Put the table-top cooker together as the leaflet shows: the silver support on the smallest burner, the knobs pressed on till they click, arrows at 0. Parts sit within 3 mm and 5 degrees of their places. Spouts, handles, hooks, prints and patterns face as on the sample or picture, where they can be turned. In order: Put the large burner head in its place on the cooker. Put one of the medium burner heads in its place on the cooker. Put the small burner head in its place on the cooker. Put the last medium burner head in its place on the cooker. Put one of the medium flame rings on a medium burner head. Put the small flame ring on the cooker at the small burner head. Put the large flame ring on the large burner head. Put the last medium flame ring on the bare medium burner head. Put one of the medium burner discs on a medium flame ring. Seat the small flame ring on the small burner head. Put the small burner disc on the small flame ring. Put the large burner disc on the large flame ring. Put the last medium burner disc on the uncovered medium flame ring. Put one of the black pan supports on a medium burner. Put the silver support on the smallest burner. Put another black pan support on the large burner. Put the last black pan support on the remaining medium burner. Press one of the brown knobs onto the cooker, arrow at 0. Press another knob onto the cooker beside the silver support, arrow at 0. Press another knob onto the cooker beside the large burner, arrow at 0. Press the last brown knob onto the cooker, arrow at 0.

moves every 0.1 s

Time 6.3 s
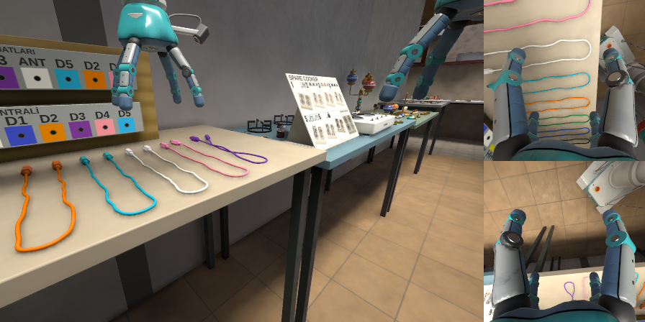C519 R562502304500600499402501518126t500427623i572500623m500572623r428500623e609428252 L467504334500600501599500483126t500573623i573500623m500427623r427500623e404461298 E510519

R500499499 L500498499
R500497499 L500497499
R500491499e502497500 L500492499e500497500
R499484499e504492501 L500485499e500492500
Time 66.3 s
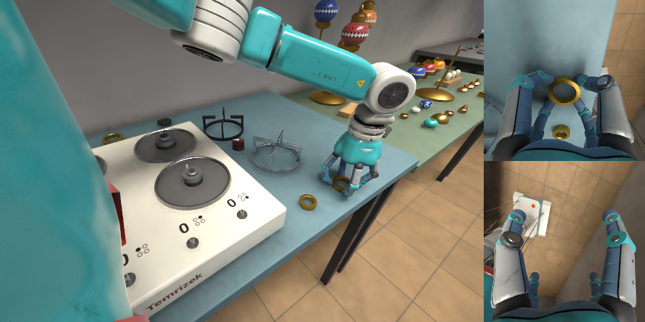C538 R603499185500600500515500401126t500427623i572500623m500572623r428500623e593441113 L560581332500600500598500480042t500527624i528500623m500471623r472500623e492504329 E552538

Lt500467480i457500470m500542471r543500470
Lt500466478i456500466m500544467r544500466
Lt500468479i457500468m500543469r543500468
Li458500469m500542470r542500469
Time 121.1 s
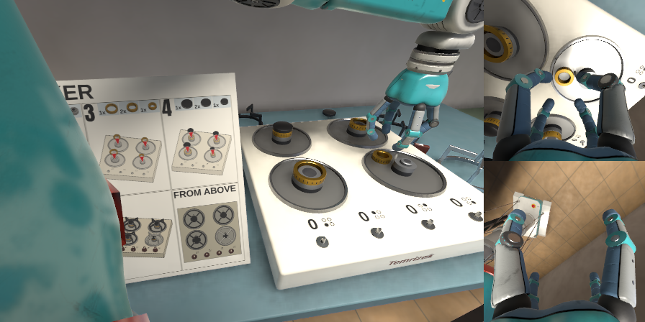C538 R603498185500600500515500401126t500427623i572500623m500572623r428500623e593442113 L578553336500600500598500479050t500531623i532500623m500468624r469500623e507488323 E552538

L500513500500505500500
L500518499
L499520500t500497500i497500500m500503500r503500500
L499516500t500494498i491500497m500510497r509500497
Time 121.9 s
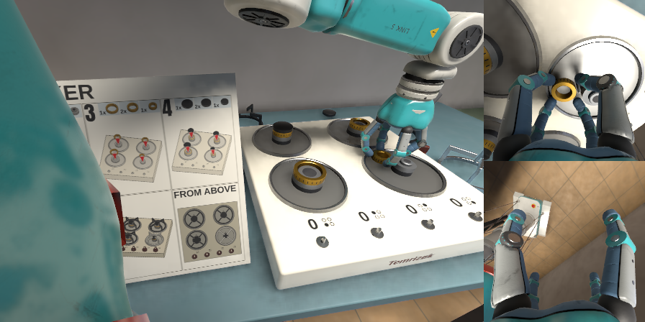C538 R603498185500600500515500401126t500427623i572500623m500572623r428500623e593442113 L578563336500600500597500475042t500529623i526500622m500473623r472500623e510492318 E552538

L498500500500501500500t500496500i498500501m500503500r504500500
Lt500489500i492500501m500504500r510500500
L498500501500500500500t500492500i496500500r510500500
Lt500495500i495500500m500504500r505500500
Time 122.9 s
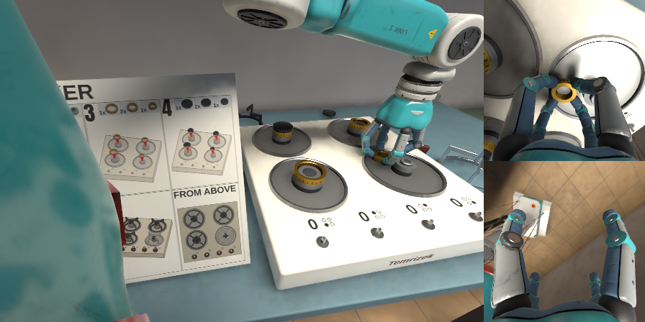C538 R603498185500600500515500401126t500427623i572500623m500572623r428500623e593442113 L578564336500600500597500475028t500520622i521500622m500478622r479500622e510493318 E552538

Lt500477486i467500478m500532479r533500478
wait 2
L500484500
L500471499500501500500
L502469496500505500500
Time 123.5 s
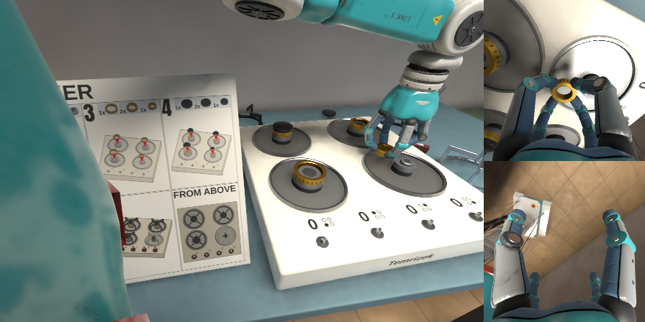C538 R603498185500600500515500401126t500427623i572500623m500572623r428500623e593442113 L578558336500600500597500474029t500520622i521500622m500478622r479500622e508490321 E552538

L504474492500511500500
L507483487500514500500
L508492484500515500500
L509499482500516500500
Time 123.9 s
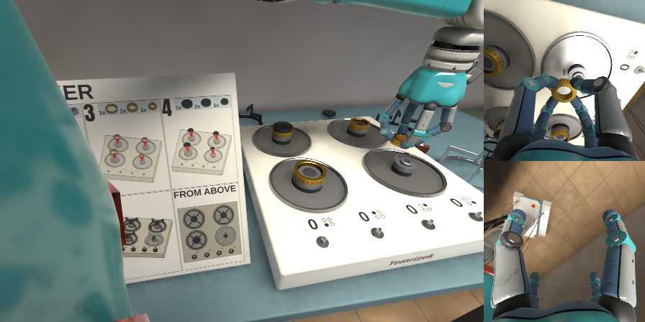C538 R603498185500600500515500401126t500427623i572500623m500572623r428500623e593442113 L581551331500600500590500456029t500520622i521500622m500478622r479500622e510486321 E552538

L508503483500515500500
L505502490500510500500
L501500497
hold
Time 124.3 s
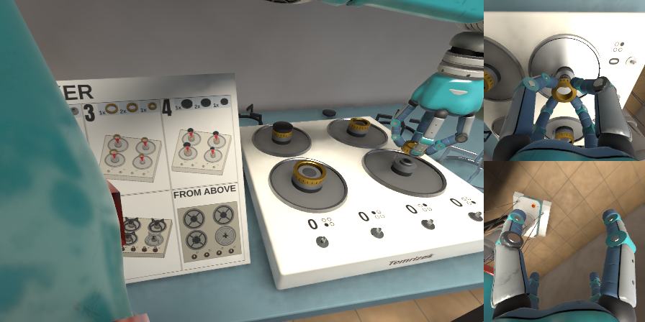C538 R603498185500600500515500401126t500427623i572500623m500572623r428500623e593442113 L583552326500600500582501443029t500520622i521500622m500478622r479500622e512487318 E552538

hold
L500504499
L501509498
L500510499
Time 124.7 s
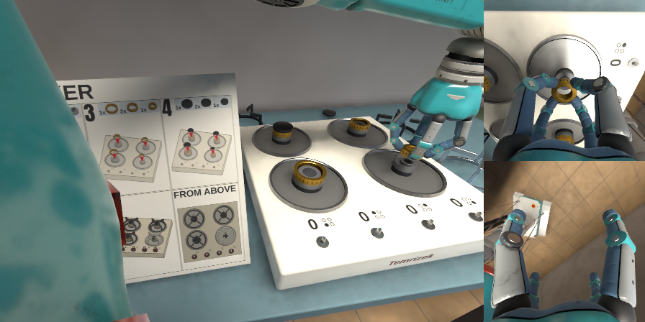C538 R603498185500600500515500401126t500427623i572500623m500572623r428500623e593442113 L584554326500600500582501443029t500520622i521500622m500478622r479500622e513488316 E552538

L499508499500500499500
L499506500
L499504500
L500503499
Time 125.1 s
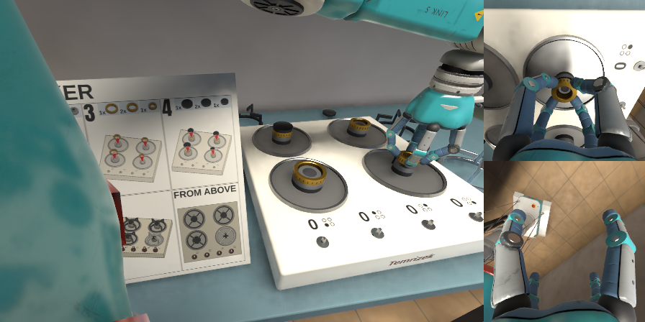C538 R603498185500600500515500401126t500427623i572500623m500572623r428500623e593442113 L584558326500600500582500443029t500520622i521500622m500478622r479500622e513490315 E552538

L500503499
hold
hold
Lt500481490i472499484m500528484r528499484
Lt500493497i489500496m500511496r511500496
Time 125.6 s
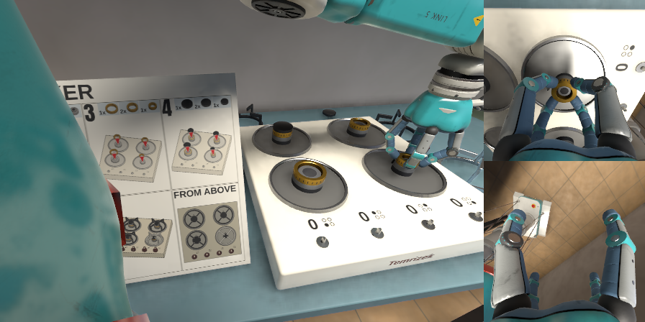C538 R603498185500600500515500401126t500427623i572500623m500572623r428500623e593442113 L584559326500600500582500443029t500521622i521500622m500478622r478500623e514490315 E552538

Lt500501500i501500500m500499500r499500500
Lt500502500i502500500m500498500r498500500
L499500500t500503500i503500500m500497500r497500500
Lt500503500i503500500m500497500r497500500
Lt500504500i504500500m500496500r496500500
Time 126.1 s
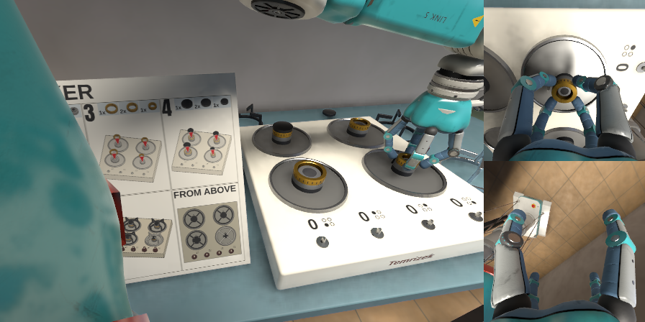C538 R603498185500600500515500401126t500427623i572500623m500572623r428500623e593442113 L584559326500600500582500443038t500525623i525500623m500474623r474500623e513490315 E552538

Lt500504500i504500500
hold
hold
L499496499t500503500i503500500m500497500r497500500
L499482499
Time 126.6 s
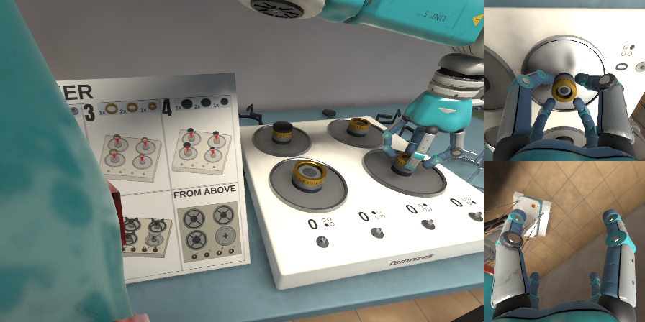C538 R603498185500600500515500401126t500427623i572500623m500572623r428500623e593442113 L583558326500600500582500443046t500530623i529500623m500470623r471500623e513490315 E552538

L496469502r497500500
L479471509
L461480515i501500500
L451490519e452502542
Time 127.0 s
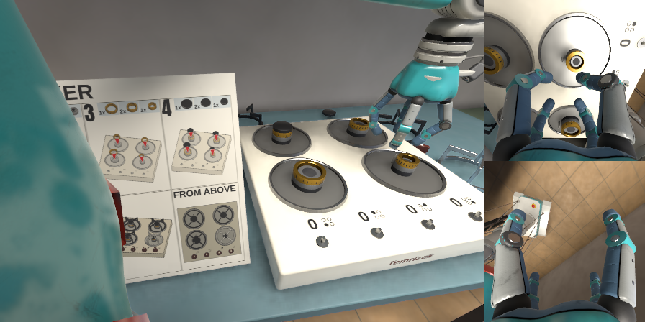C538 R603498185500600500515500401126t500427623i572500623m500572623r428500623e593442113 L572548331501600501582500443048t500531623i531500623m500469623r469500623e503486329 E552538

L450495519
L451498518499500501500
L451499519
L450500520
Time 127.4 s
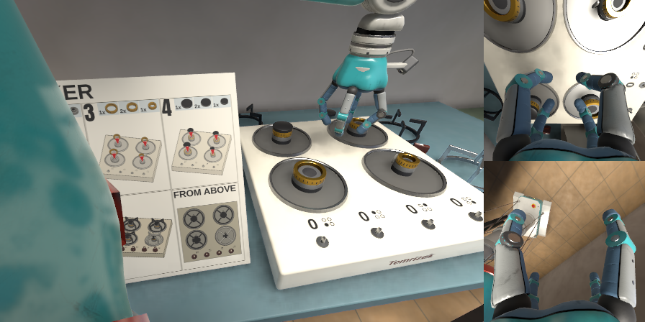C538 R603498185500600500515500401126t500427623i572500623m500572623r428500623e593442113 L550547340500600500582500443049t500531623i531500623m500469623r469500623e481486342 E552538

L450500520
L451500519
L452499519
L451499519
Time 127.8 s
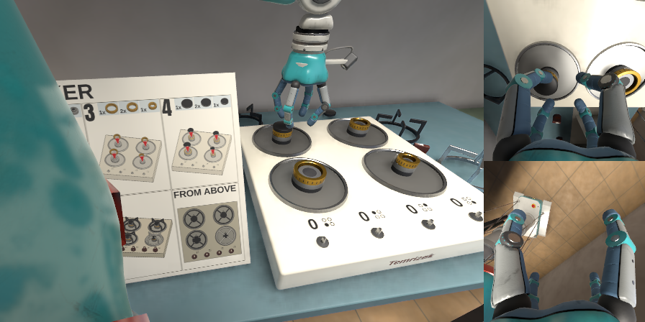C538 R603498185500600500515500401126t500427623i572500623m500572623r428500623e593442113 L529548349500600500582500443049t500531623i531500623m500469623r469500623e460483348 E552538

L450500519
L450501518
L450503516
L450507511
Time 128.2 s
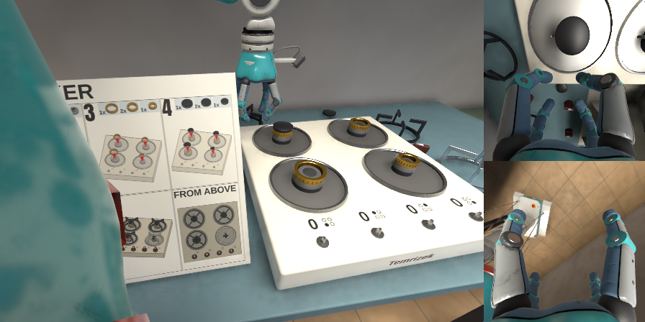C538 R603498185500600500515500401126t500427623i572500623m500572623r428500623e593442113 L507549356500600500582500443049t500531623i531500623m500469623r469500623e440478349 E552538

L451512504
L458523495
L467533489
L480537490
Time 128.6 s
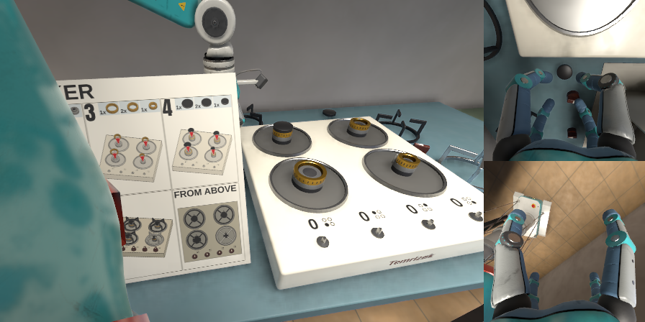C538 R603498185500600500515500401126t500427623i572500623m500572623r428500623e593442113 L490561354500600500582500443049t500531623i531500623m500469623r469500623e426476346 E552538

L491535495
L497521498
hold
L500499500
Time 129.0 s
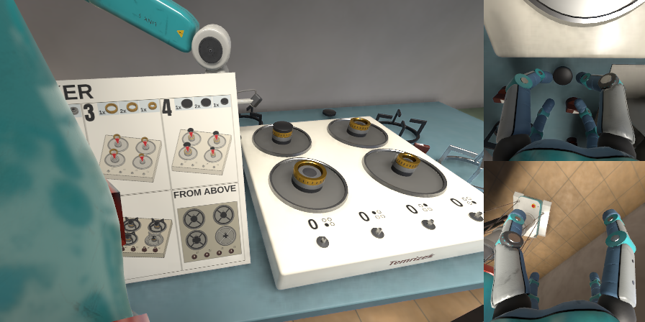C538 R603498185500600500515500401126t500427623i572500623m500572623r428500623e593442113 L489569353500600500582500443049t500531623i531500623m500469623r469500623e426481345 E552538

hold
L500500500
L500505501
L499512502500500499500
L499519501
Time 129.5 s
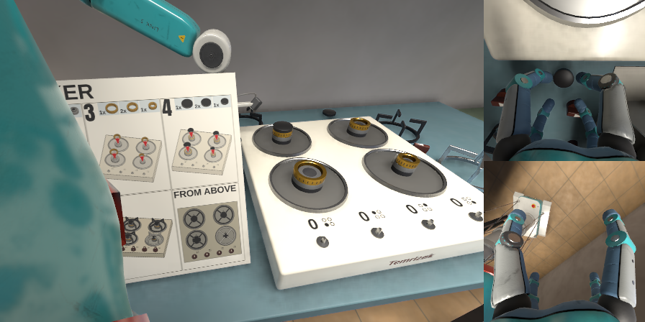C538 R603498185500600500515500401126t500427623i572500623m500572623r428500623e593442113 L489572354500600500582500443049t500531623i531500623m500469623r469500623e426483345 E552538

L499522500
L499518500
L499511500
L500504499
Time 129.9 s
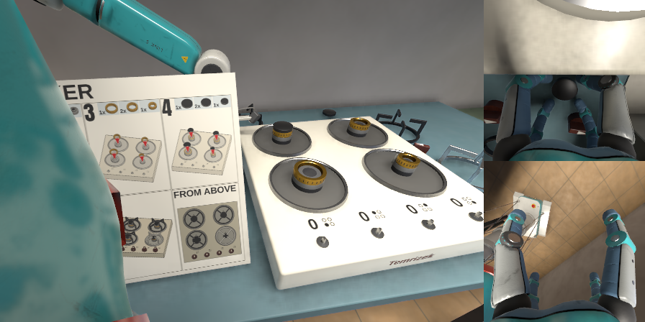C538 R603498185500600500515500401126t500427623i572500623m500572623r428500623e593442113 L489580354500600500582500443049t500531623i531500623m500469623r469500623e428488344 E552538

hold
hold
Lt500497500i496500500m500503500r504500500
Lt500489500i489500500m500511500r512500500
Lt500489500i489500500
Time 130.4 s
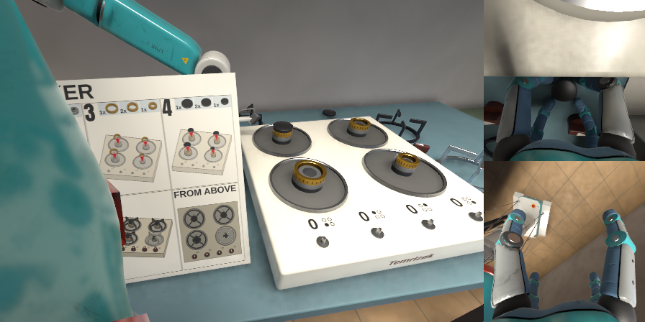C538 R603498185500600500515500401126t500427623i572500623m500572623r428500623e593442113 L489580354501600500582500443042t500527623i528500623m500472623r472500623e428488344 E552538

Lt500494500i494500500m500506500r506500500
Lt500488494i481500491m500518491r518500491
Lt500476485i466500477m500535477r534500477
Lt500469477i458500464m500543464r542500464
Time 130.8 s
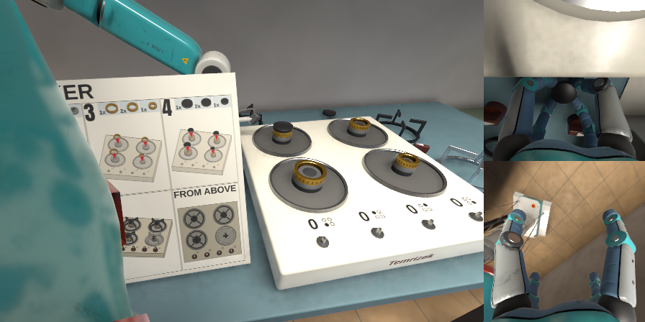C538 R603498185500600500515500401126t500427623i572500623m500572623r428500623e593442113 L489580354501600500582500443030t500521622i522500622m500477622r478500622e428488344 E552538

Li459500466m500541466r541500466
Lt500471479m500541466
Lr540500467
hold
L500496500
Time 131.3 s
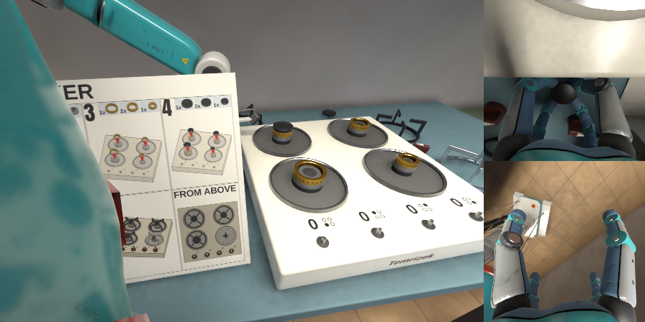C538 R603498185500600500515500401126t500427623i572500623m500572623r428500623e593442113 L489581354501600500582500443029t500520621i522500621m500478622r479500622e428488344 E552538

L500482500
L500465501
L501453501
L505448502
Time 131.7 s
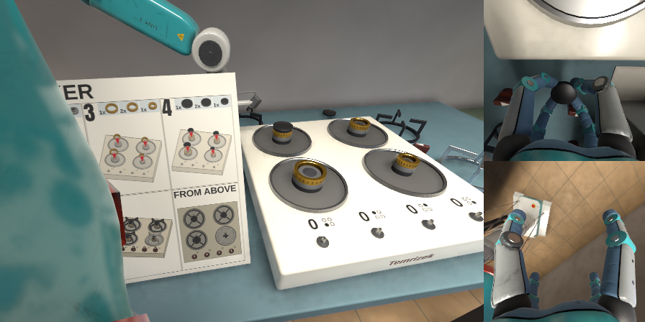C538 R603498185500600500515500401126t500427623i572500623m500572623r428500623e593442113 L489568354501600500582500443029t500520621i522500621m500478622r479500622e425480345 E552538

L516452507
L529460511
L541472505
L549483496
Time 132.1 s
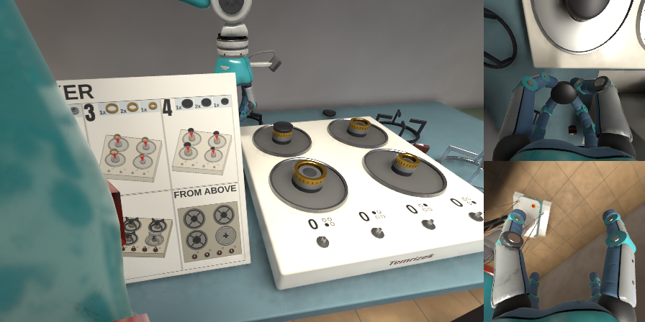C538 R603498185500600500515500401126t500427623i572500623m500572623r428500623e593442113 L501551357501600500582499443029t500520621i522500621m500478622r479500622e432476347 E552538

L552491488
L551495484
L550498481
L550499480
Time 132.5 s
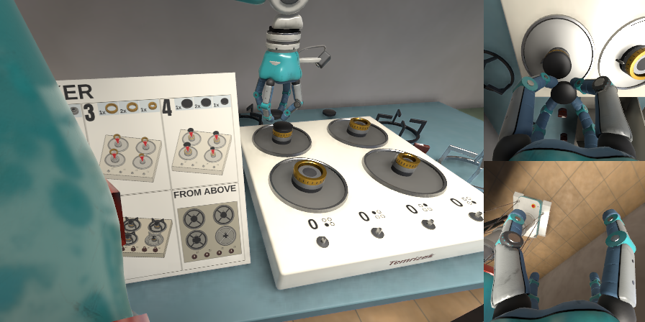C538 R603498185500600500515500401126t500427623i572500623m500572623r428500623e593442113 L524548351500600500582500443029t500520621i522500621m500478622r479500622e452483349 E552538

L550499479
L550499479
L549500479
L549500479
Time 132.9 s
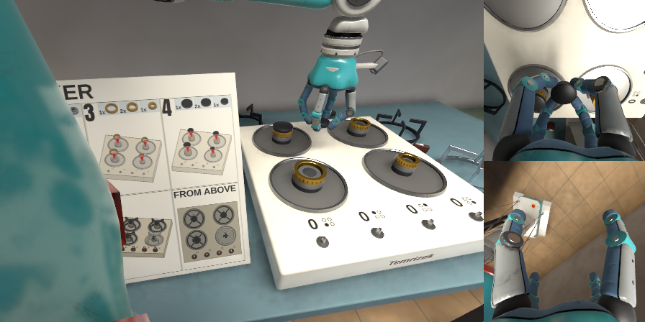C538 R603498185500600500515500401126t500427623i572500623m500572623r428500623e593442113 L546549341500600500582500443029t500520621i522500621m500478622r479500622e474487344 E552538

L550500479
L550500480
L549501480
L548501480
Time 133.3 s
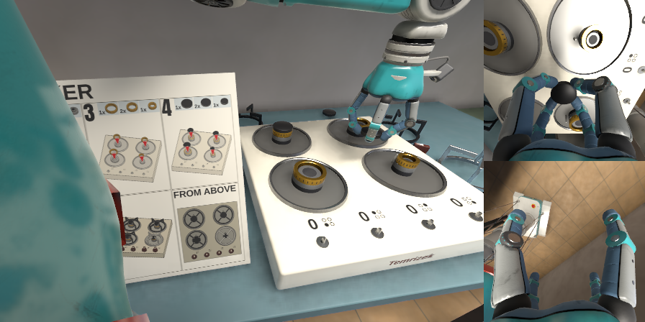C538 R603498185500600500515500401126t500427623i572500623m500572623r428500623e593442113 L565549334500600500582500443029t500520621i522500621m500478622r479500622e496488333 E552538

L544502482
L536502485
L520500491
hold
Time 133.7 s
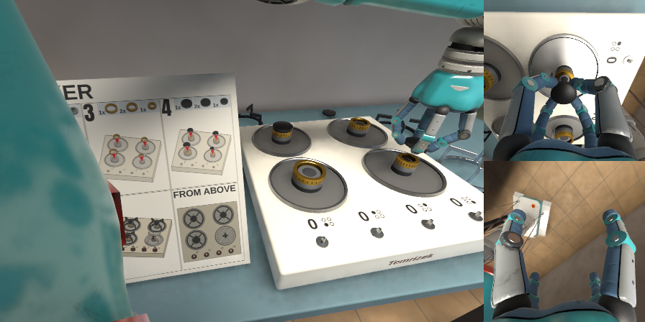C538 R603498185500600500515500401126t500427623i572500623m500572623r428500623e593442113 L583551326500600500582500443029t500520621i522500621m500478622r479500622e512487318 E552538

L499499501
hold
hold
L499505499
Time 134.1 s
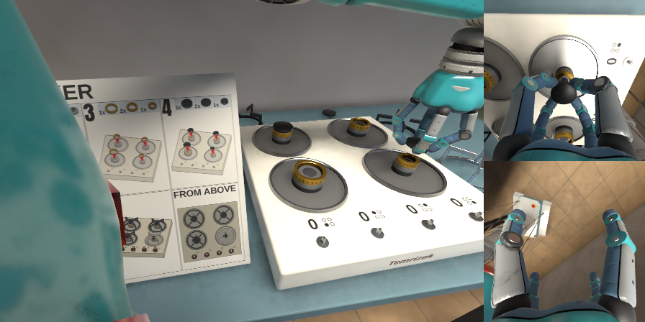C538 R603498185500600500515500401126t500427623i572500623m500572623r428500623e593442113 L584551326501600500582499443029t500520621i522500621m500478622r479500622e512487318 E552538

L499510499
L499510499
L499508499
L499506499
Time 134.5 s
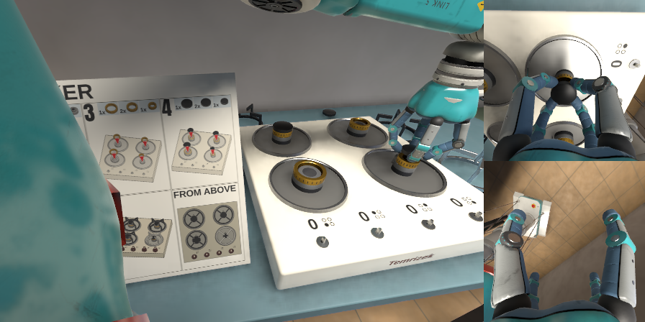C538 R603498185500600500515500401126t500427623i572500623m500572623r428500623e593442113 L583556326501600500582499443029t500520621i522500621m500478622r479500622e512489317 E552538

L500504499
L500503499i460499467m500541465r540499467
L500503500
L499501500
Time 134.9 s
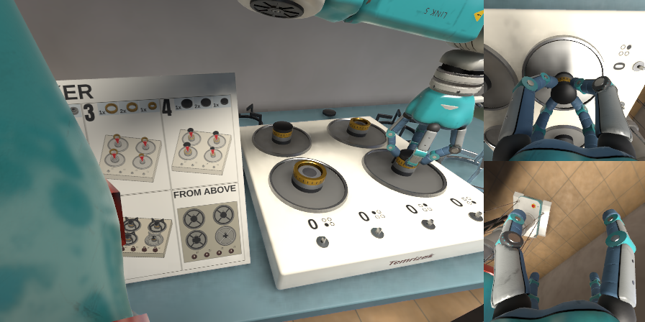C538 R603498185500600500515500401126t500427623i572500623m500572623r428500623e593442113 L584558326501600500582499443029t500520621i522500621m500478622r479500622e513490315 E552538

L499499499500500501500
hold
hold
Lt500477486i467499478m500534477r533499478
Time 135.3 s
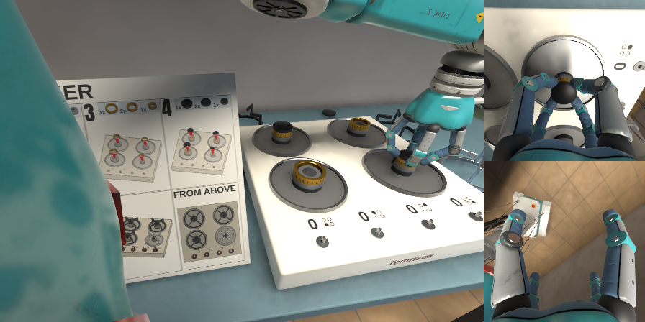C538 R603498185500600500515500401126t500427623i572500623m500572623r428500623e593442113 L584558326500600500582500443029t500520621i522500621m500478621r479500622e514490315 E552538

Lt500492497i487500495m500514495r513500495
Lt500501500i501500500m500499500r499500500
Lt500502500i502500500m500498500r498500500
Lt500503500i502500500m500497500r498500500
hold
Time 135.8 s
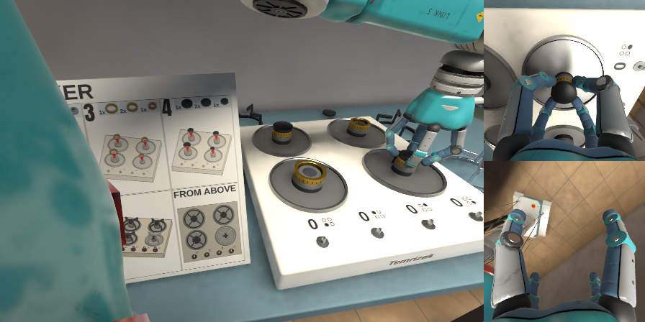C538 R603498185500600500515500401126t500427623i572500623m500572623r428500623e593442113 L584558326500600500582500443036t500524622i525500622m500475622r476500622e514490315 E552538

Li501500500
Lm500500499
L499496500t500503500i503500500m500498500r496500500
L499482500t500513501i513500501m500488501r486500501
L495469502t500516501i516500501m500485501r484500501
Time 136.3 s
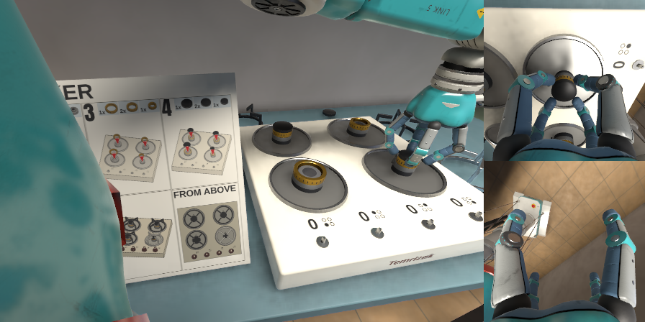C538 R603498185500600500515500401126t500427623i572500623m500572623r428500623e593442113 L583555326500600500582500443044t500529622i529500622m500471622r472500623e513489316 E552538

L479471508500498500500m500487501r487500501
L461481515500495500500r492500500
L451491520500494500500t500503500
L450496520500494500500
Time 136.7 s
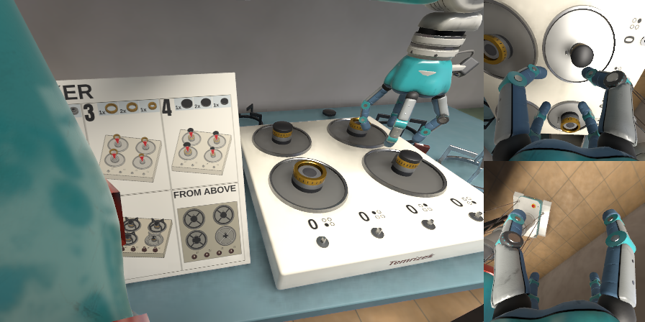C538 R603498185500600500515500401126t500427623i572500623m500572623r428500623e593442113 L569547332500600500586500448069t500541623i541500623m500459623r459500623e497486333 E552538

L451499518500494500500i501500500m500499500
L451500518499495500500
L450500519499495500500
L450500519500494501500
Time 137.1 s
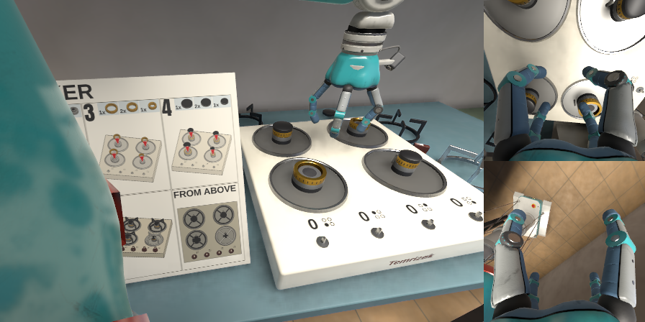C538 R603498185500600500515500401126t500427623i572500623m500572623r428500623e593442113 L548547341501600500590499456070t500542623i542500623m500458623r458500623e475486344 E552538

L450500519500494501500
L451500520500494500500
L451500520500494500500
L450500519499495500500
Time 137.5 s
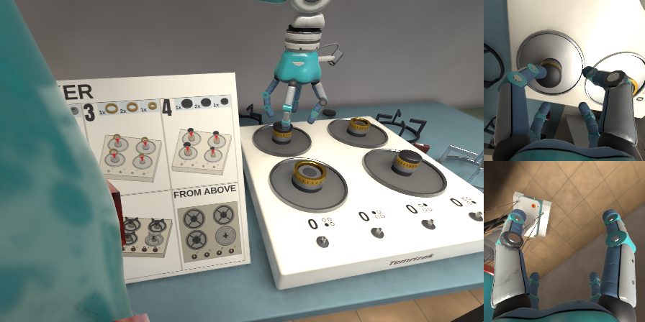C538 R603498185500600500515500401126t500427623i572500623m500572623r428500623e593442113 L526548350500600501593500464070t500542623i542500623m500458623r458500623e454483349 E552538

L450500519499495500500
L450501519500494500500
L450502518500494501500
L450502517500494501500
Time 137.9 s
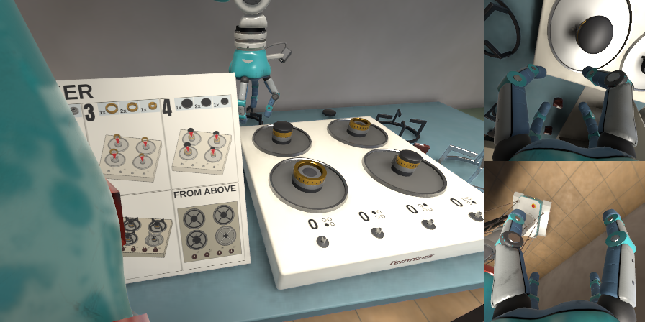C538 R603498185500600500515500401126t500427623i572500623m500572623r428500623e593442113 L504549358500600500596500472070t500542623i542500623m500458623r458500623e434476348 E552538

L450502516500494500500
L449503516500494500500
L448504515500494500500
L448504514500495500500
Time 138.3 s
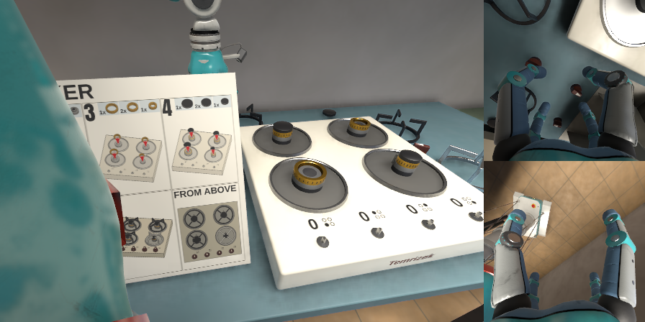C538 R603498185500600500515500401126t500427623i572500623m500572623r428500623e593442113 L481550365500600500598500481070t500542623i542500623m500458623r458500623e419468343 E552538

L449504513500495500500
L449504514500494500500
L448505514500494500500
L448505513500494500500
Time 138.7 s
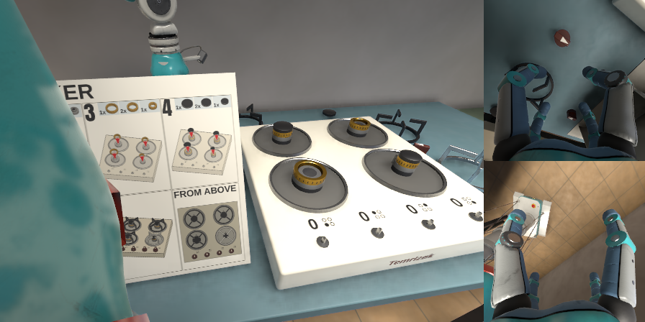C538 R603498185500600500515500401126t500427623i572500623m500572623r428500623e593442113 L458553371500600500599500490070t500542623i542500623m500458623r458500623e410458337 E552538

L449504513500494500500
L449504514500494501500
L449505514500494501500
L448505513500494500500
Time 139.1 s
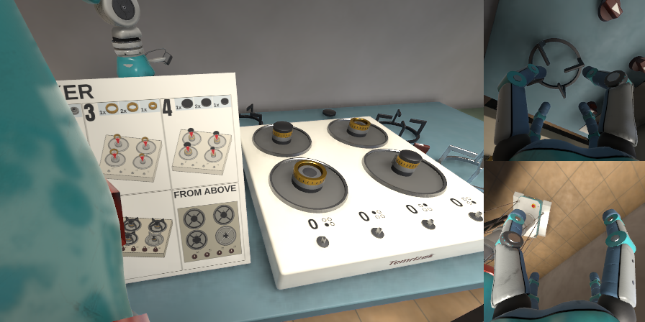C538 R603498185500600500515500401126t500427623i572500623m500572623r428500623e593442113 L436555377500600500600500499070t500542623i542500623m500458623r458500623e406453334 E552538

L449505513501495500500
L449504514501495500500
L449505514500494500500
L449506513500494500500
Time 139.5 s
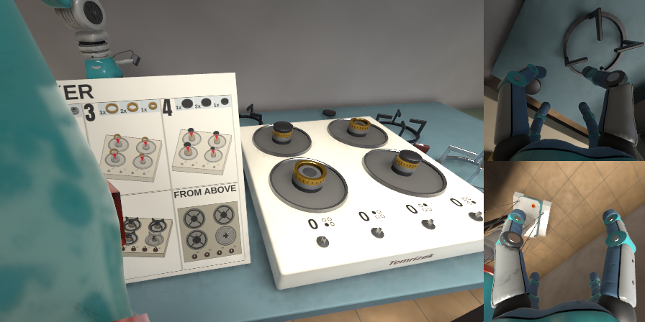C538 R603498185500600500515500401126t500427623i572500623m500572623r428500623e593442113 L413558384500600500600500508070t500542623i542500623m500458623r458500623e404454333 E552538

L449509512500495500500
L452514512500495500500
L463521509500495501500
L476524506500496501500
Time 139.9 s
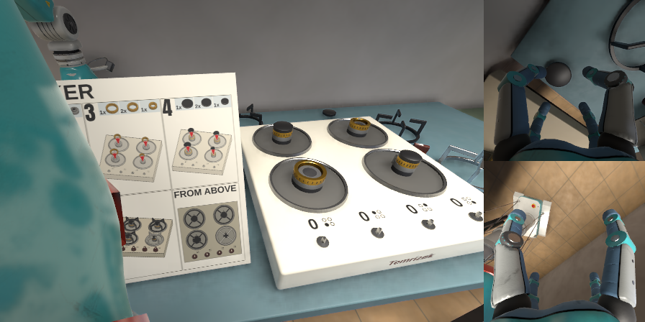C538 R603498185500600500515500401126t500427623i572500623m500572623r428500623e593442113 L394565389500600500599500516070t500542623i542500623m500458623r458500623e403465334 E552538

L488515503
hold
hold
hold
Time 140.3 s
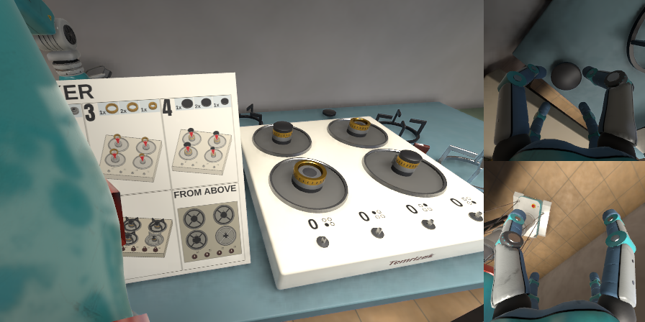C538 R603498185500600500515500401126t500427623i572500623m500572623r428500623e593442113 L390569390500600500598500517070t500542623i542500623m500458623r458500623e403471334 E552538

hold
hold
L500499500
L501499500
hold
